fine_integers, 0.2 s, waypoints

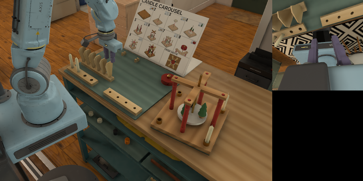R 371 32 182, -3 -2 -100, 12 -99 2, 30. Base. Camera -30 -710 710, 45 61 -65, 81 -59 1
37056,3156,18162,31130,1900,-518,2956,0,0,0

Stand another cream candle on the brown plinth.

35607,7942,17162,31308,1154,-357,2955,7,-27,-7
